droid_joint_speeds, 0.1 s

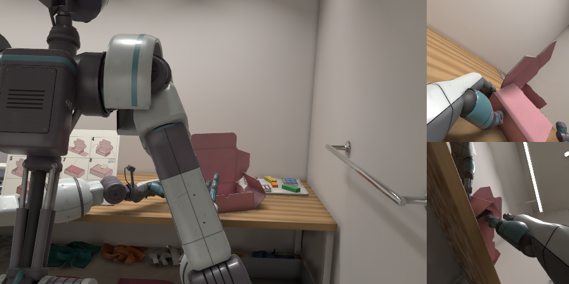R joints -12 23 0 114 -122 -44 111, 490 -417 820, 80 -56 -19, 39 25 88, 57, tips 89 108 107, 46 178 118, 7 194 120. L joints 49 22 -60 103 25 -21 87, 599 -243 841, -10 -94 -31, -99 10 1, 52, tips 23 -52 151, 30 -125 155, 6 -125 155. Torso joints 475. Base. Camera -930 -379 1329, 98 1 -17, 2 -100 3

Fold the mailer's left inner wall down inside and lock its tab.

[0.01, -0.01, -0.01, 0.00, 0.00, 0.01, -0.01, 0.50, 0.008, -0.013, 0.000, 0.000, 0.000, 0.000, 0.000, 0.000, 0.000, -0.44, -0.33, 0.42, 0.18, -0.48, -0.58, 0.24, 0.80, 0.010, -0.075, -0.049, 0.000, 0.000, 0.000, 0.000, 0.000, 0.000, 0.000, 0.000, 0.000, 0.00]
